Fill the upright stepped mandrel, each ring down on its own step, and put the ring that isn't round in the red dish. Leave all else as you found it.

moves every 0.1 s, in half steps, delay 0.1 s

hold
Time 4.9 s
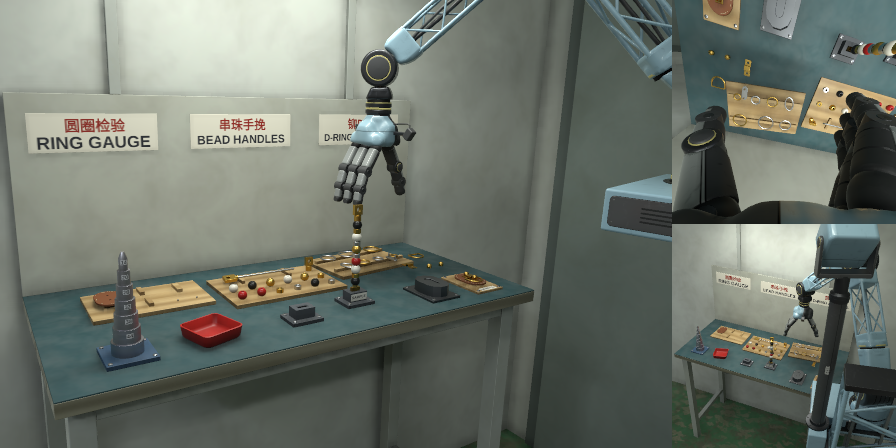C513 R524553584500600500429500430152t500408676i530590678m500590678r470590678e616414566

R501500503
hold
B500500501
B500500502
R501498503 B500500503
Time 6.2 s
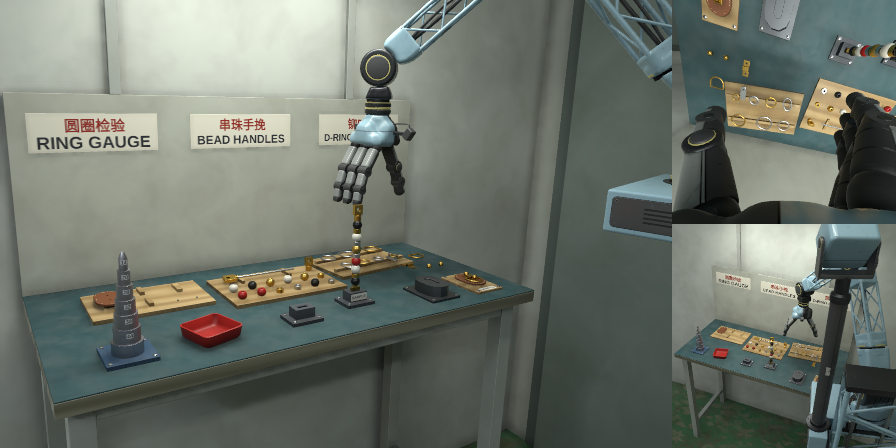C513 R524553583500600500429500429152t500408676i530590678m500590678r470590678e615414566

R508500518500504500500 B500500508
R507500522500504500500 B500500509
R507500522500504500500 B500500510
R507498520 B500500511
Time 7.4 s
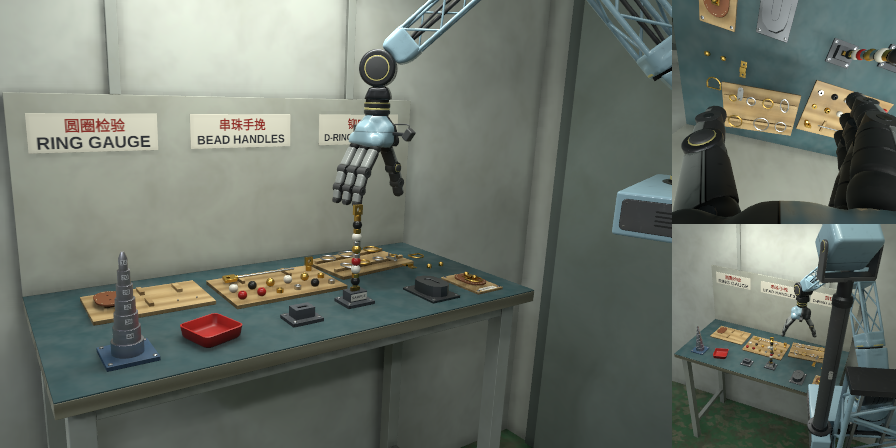C513 R523553581500600500430500428152t500408676i530590678m500590678r470590678e614414563

R513500533500506500500 B500500516
R514500537500506500500 B500500516
R514500542500506500500 B500500517
R512498541500506500500 B500500518
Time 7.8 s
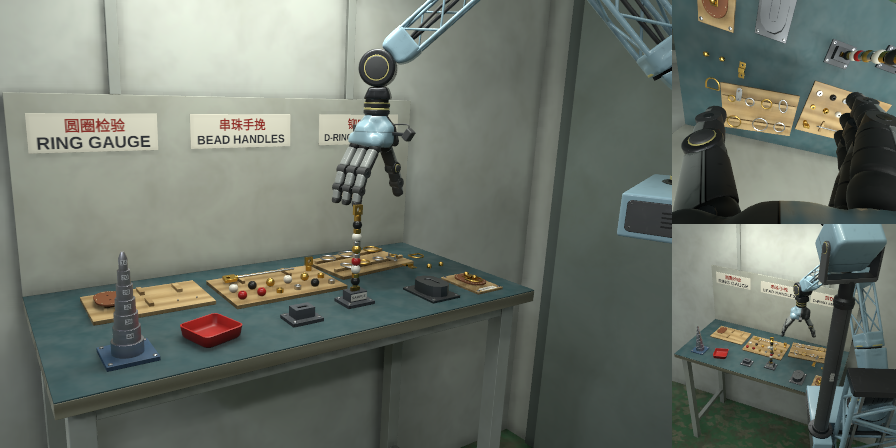C513 R523553580500600500430500428152t500408676i530590678m500590678r470590678e614414562

R513498539502506501500 B500500518
R514500542502508501500 B500500518
R517500545500508500500 B500500519
R517500545500508500500 B500500520
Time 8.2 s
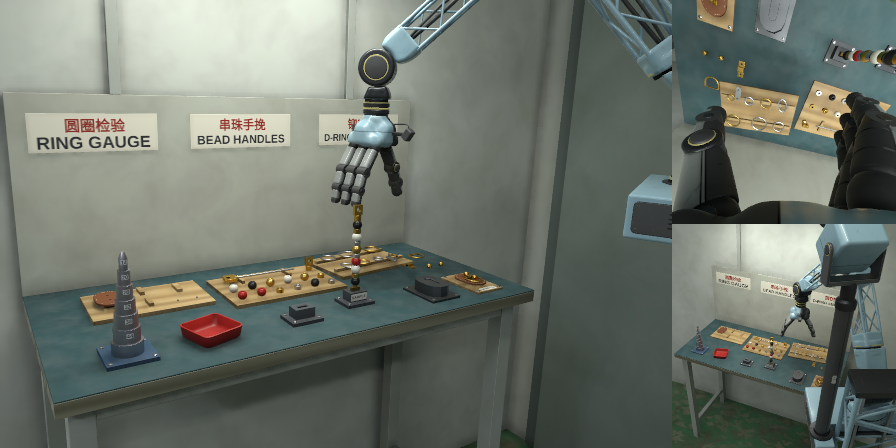C513 R523553579499600501431500428152t500408676i530590678m500590678r470590678e613413561

R517500545500508500500 B500500520
R516500547500508500500 B500500520
R517500550500508500500 B500500521
R517500550500508500500 B500500522
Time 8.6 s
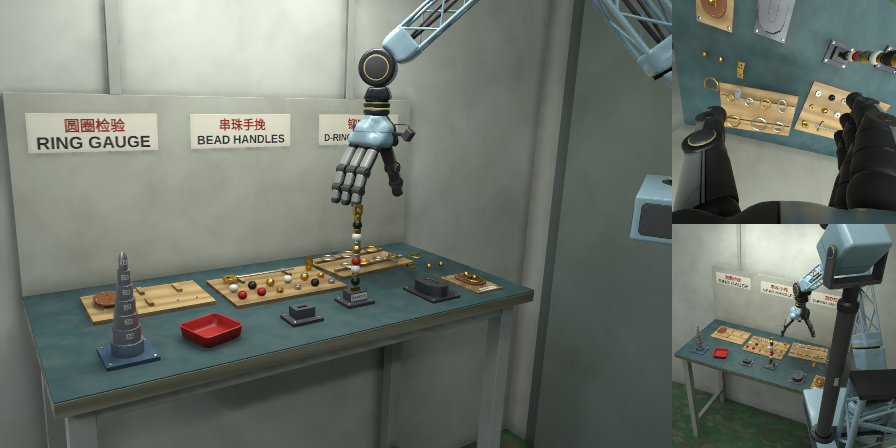C513 R523553579499600500430500428152t500408676i530590678m500590678r470590678e613413560

R517500550500508500500 B500500522
R517500551501508498500 B500500522
R517500556501508498500 B500500522
R518500554500508500500 B500500523
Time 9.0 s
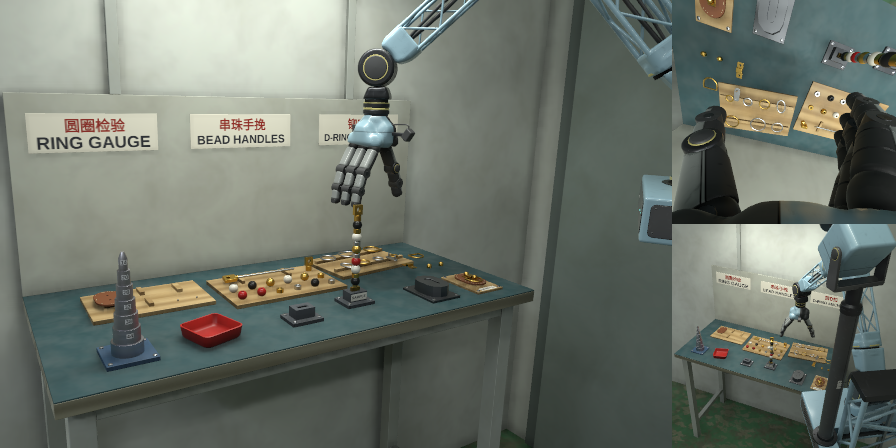C513 R522553579500600500431500428152t500408676i530590678m500590678r470590678e612413558

R520500555500510500500 B500500524
R520500555500510500500 B500500524
R519500557500510500500 B500500524
R520500559500510500500 B500500524
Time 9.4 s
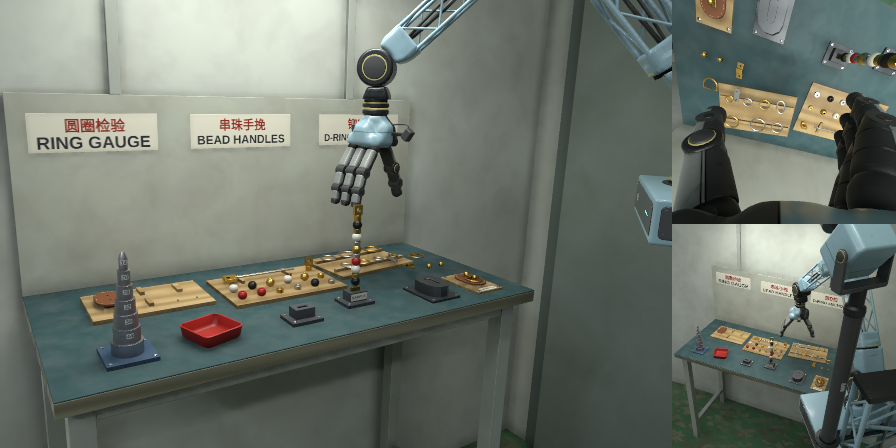C513 R522553578500600500431500428152t500408676i530590678m500590678r470590678e612413557

R520498559500510500500 B500500525
R520498559500510500500 B500500525
R520500559502510501500 B500500525
R521500562502510501500 B500500525
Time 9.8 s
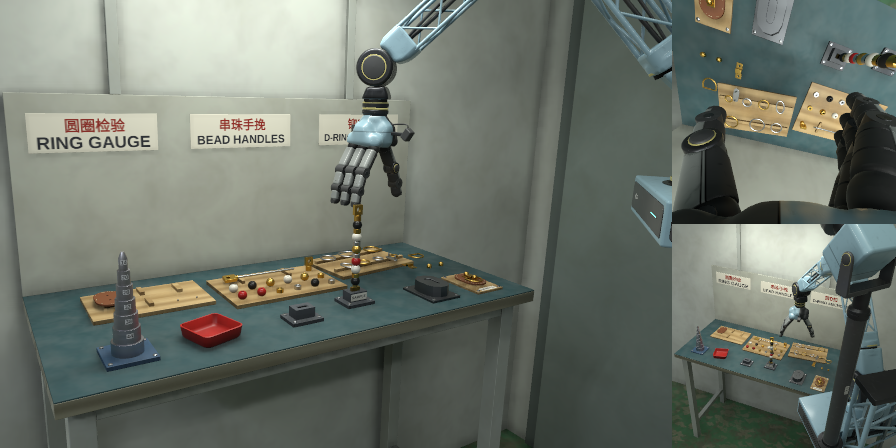C513 R522553578500600500431500428152t500408676i530590678m500590678r470590678e611413555

R521500562500510500500 B500500526
R521500562500510500500 B500500526
R521500562500510500500 B500500527
R521500564500510500500 B500500527
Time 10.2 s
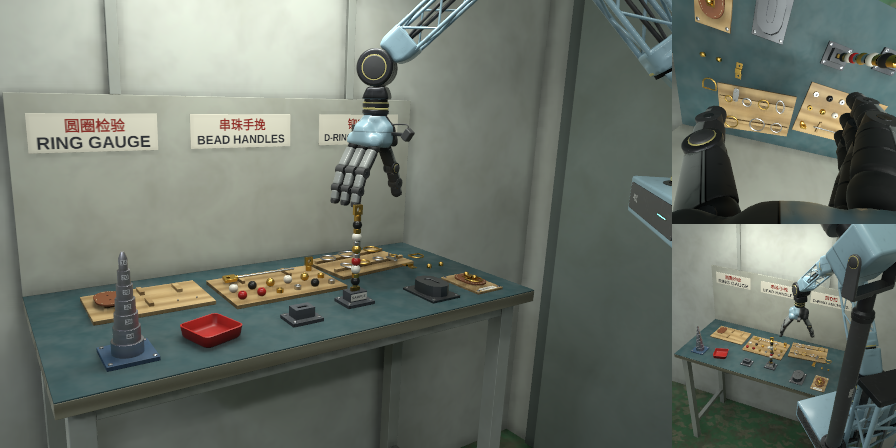C513 R522553578499600500431500428152t500408676i530590678m500590678r470590678e611413554

R522500564500510500500 B500500527
R522500566501510498500 B500500527
R524500567501510498500 B500500527
R522500566500512500500 B500500527
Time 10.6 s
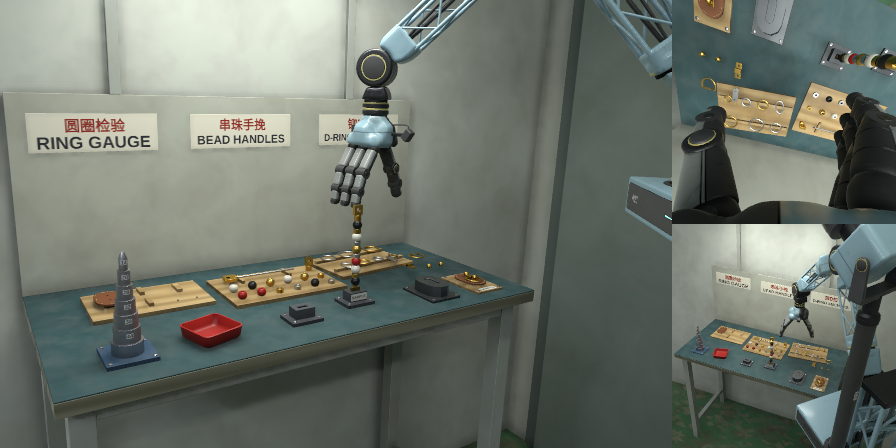C513 R522553578500600500431500427152t500408676i530590678m500590678r470590678e610413552

R524500567500512500500e508500518 B500500527
R522498566500510500500 B500500527
R522500564502510501500 B500500528
R522500566502512501500 B500500528
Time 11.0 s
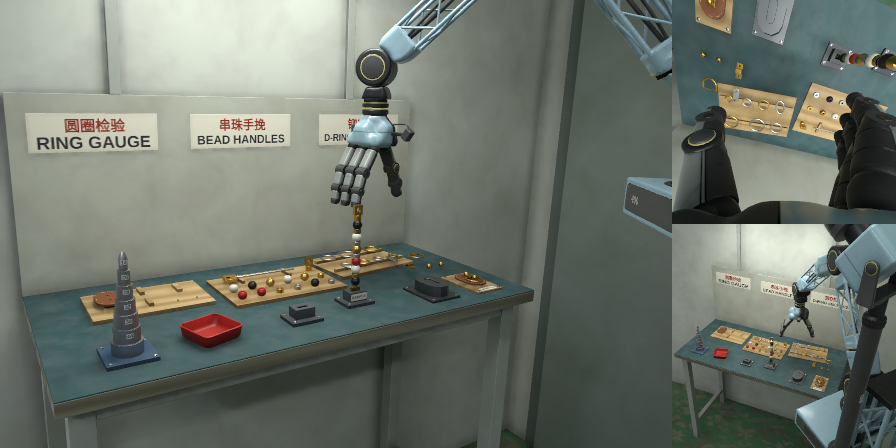C513 R522553578500600500431500427152t500408676i530590678m500590678r470590678e610413550

R524500567500512500500 B500500528
R523500569500510500500 B500500527
R523500569500510500500 B500500528
R523500569500512500500 B500500528
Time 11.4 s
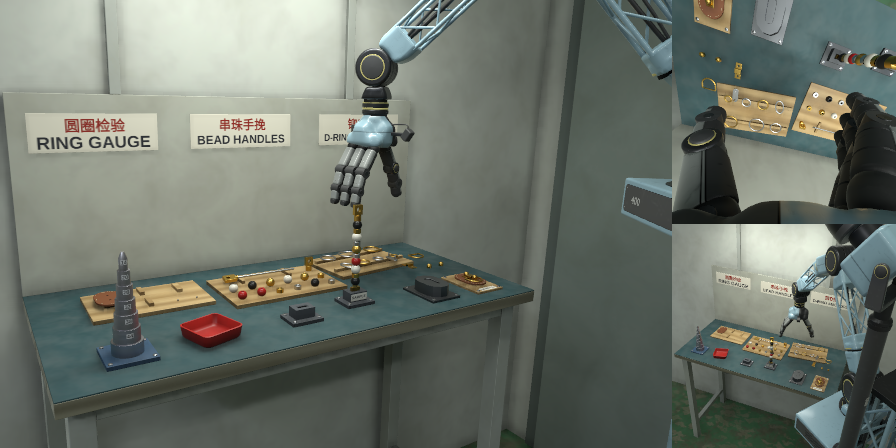C513 R522553577500600500431500427152t500408676i530590678m500590678r470590678e609413548

R524500567500512500500 B500500528
R524500567500512500500 B500500528
R523500569500510500500 B500500528
R524500567500510500500 B500500528
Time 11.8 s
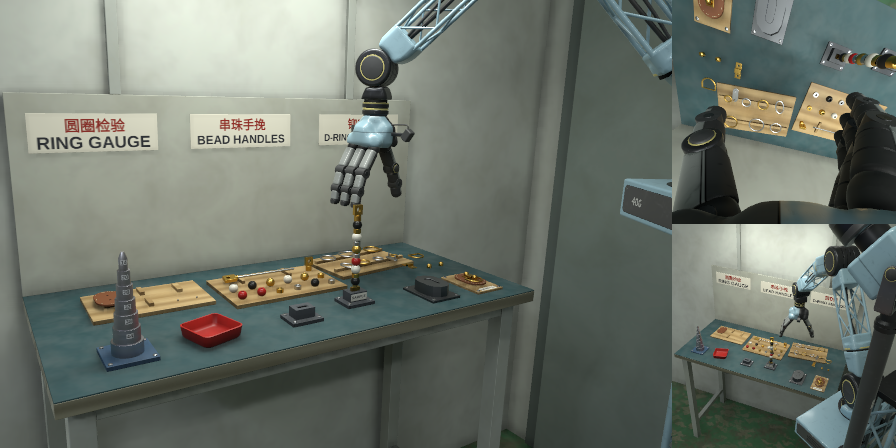C513 R522553578500600500431500428152t500408676i530590678m500590678r470590678e609413547

R523500569501512498500 B500500527
R523498569500512500500 B500500527
R523498569502512501500 B500500527
R524500567502510501500 B500500528
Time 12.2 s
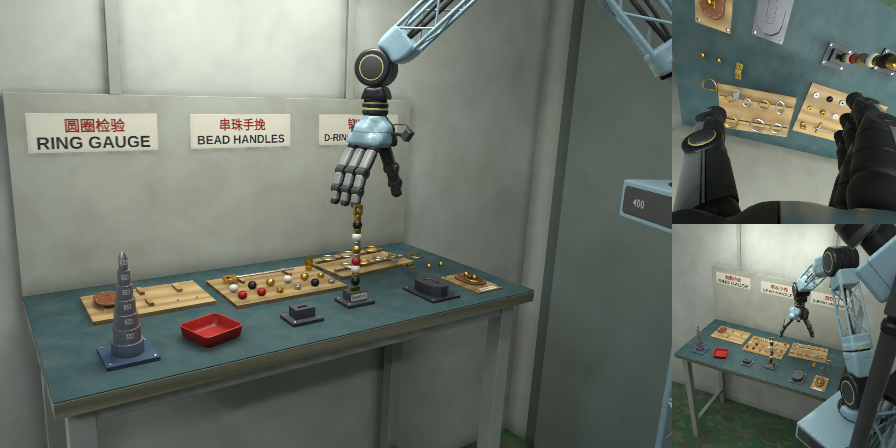C513 R522553578500600500431500428152t500408676i530590678m500590678r470590678e609414545

R522500564500510500500 B500500528
R522500566500510500500 B500500527
R523500569500512500500 B500500527
R523500569500512500500 B500500527
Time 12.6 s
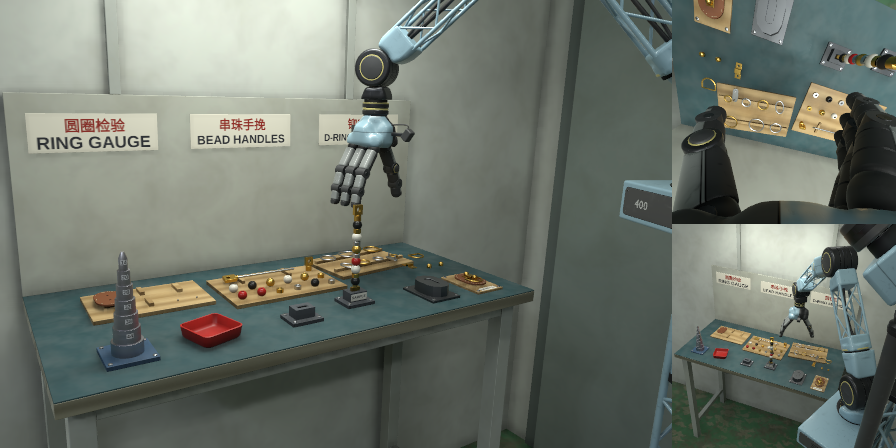C513 R522553578500600500431500427152t500408676i530590678m500590678r470590678e608414544

R522500564500510500500 B500500527
R522498566500510500500 B500500526
R522500564500510500500 B500500526
R522500566503512499500 B500500526
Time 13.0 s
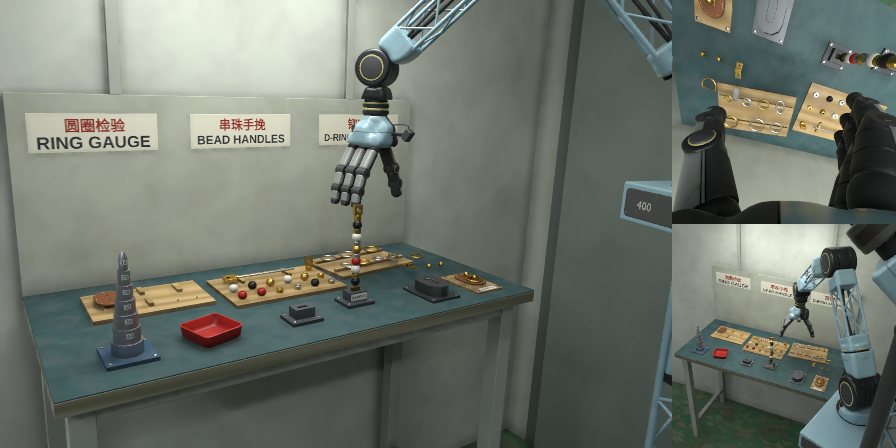C513 R522553578500600500431500427152t500408676i530590678m500590678r470590678e608414543

R523500562503512499500 B500500526
R521500562500510500500 B500500525
R523500562500510500500 B500500525
R522500564500510500500 B500500525
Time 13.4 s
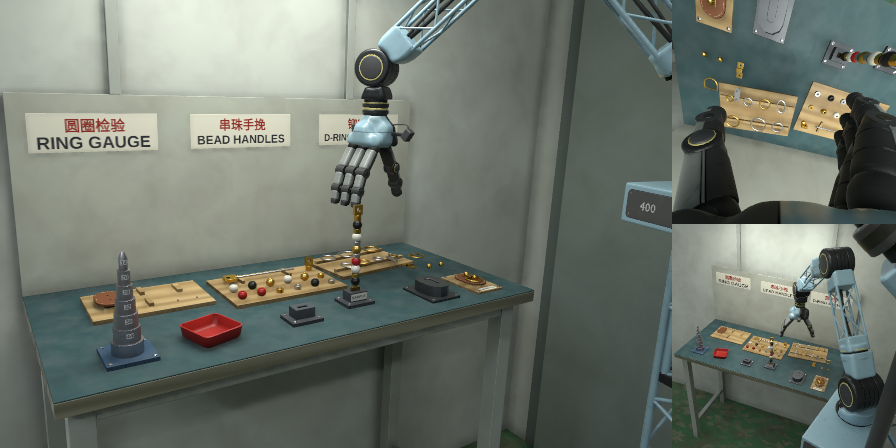C513 R522553578500600500431500428152t500408676i530590678m500590678r470590678e608415541

R522500560500510500500 B500500525
R522500560500510500500 B500500524
R519500561500510500500 B500500524
R519500561500510500500 B500500523
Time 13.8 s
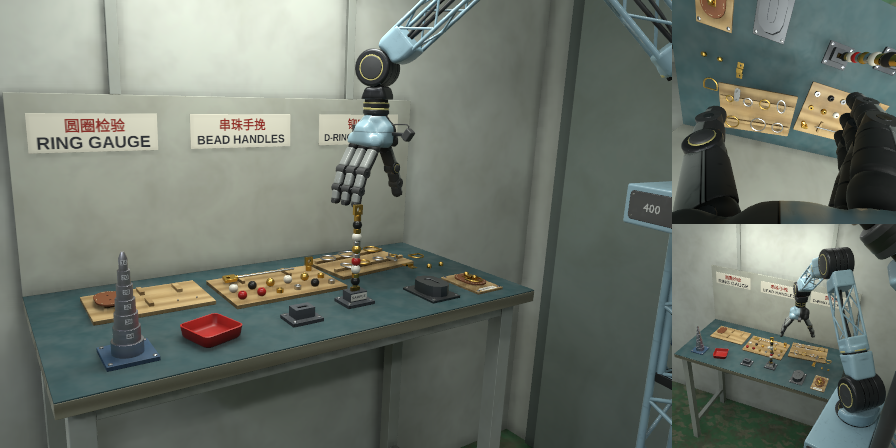C513 R523553579500600500431500428152t500408676i530590678m500590678r470590678e608415540

R520500559500510500500 B500500523
R521500557500510500500e501502515 B500500523
R520500555500508500500e501502513 B500500523
R518500554502508501500e502502516 B500500522
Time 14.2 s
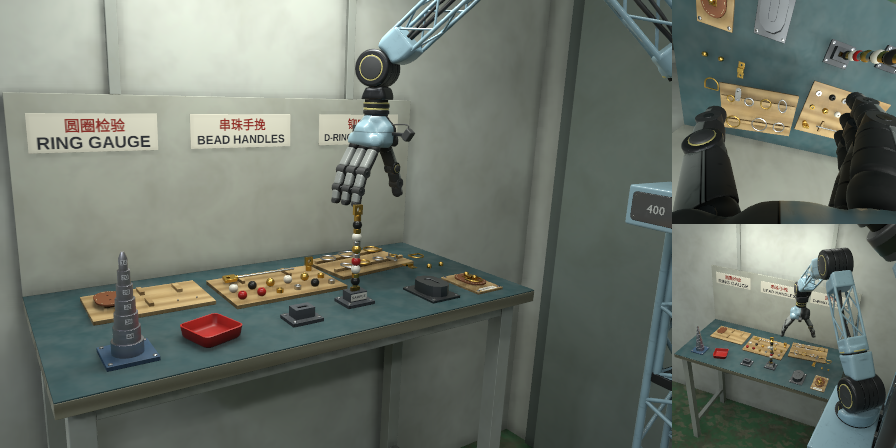C513 R523553580500600500430500428152t500408676i530590678m500590678r470590678e607416539

R519500557502510501500 B500500521
R519498557500510500500 B500500521
R519498552500508500500 B500500521
R517500550500508500500 B500500520
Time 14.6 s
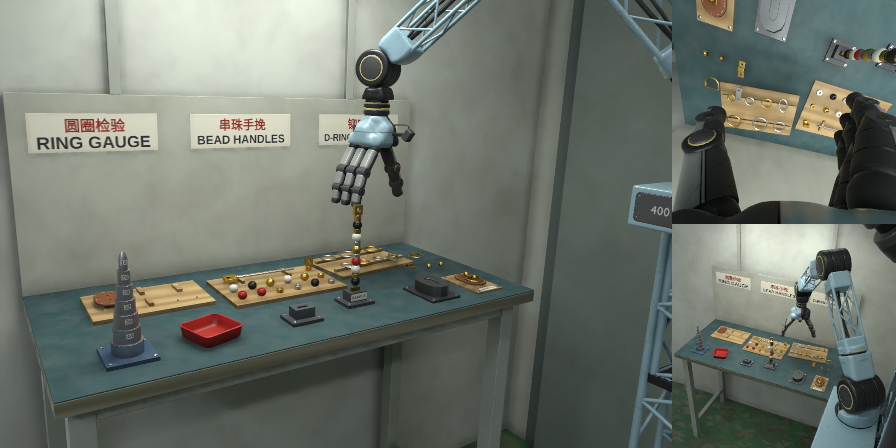C513 R523553580499600500430500428152t500408676i530590678m500590678r470590678e607416537

R517500550501508498500 B500500519
R519500550501508498500 B500500519
R518500548500508500500 B500500519
R517500545500508500500 B500500518
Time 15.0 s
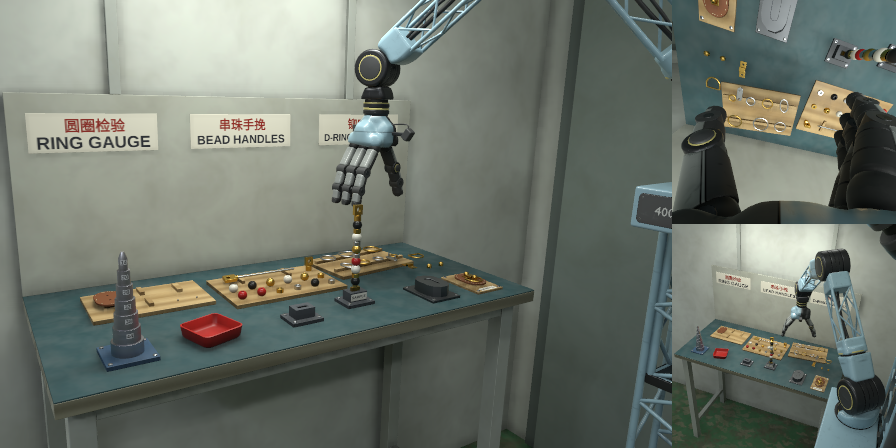C513 R523553581500600500430500428152t500408676i530590678m500590678r470590678e607417536

R516498547500508500500 B500500518
R514500546500508500500 B500500517
R516500542502508501500 B500500517
R515500540502506501500 B500500516
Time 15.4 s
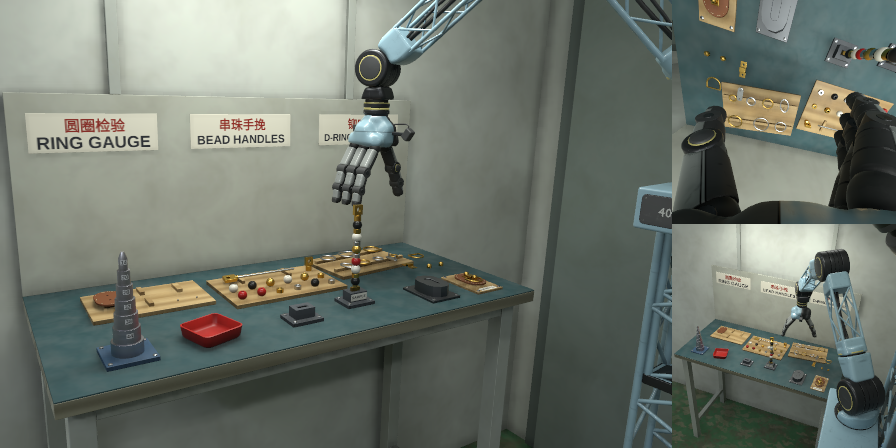C513 R523553581500600500430500429152t500408676i530590678m500590678r470590678e607417536

R513500539500506500500 B500500516
R514500542500506500500 B500500515
R515500540500506500500 B500500514
R514500535500506500500 B500500513
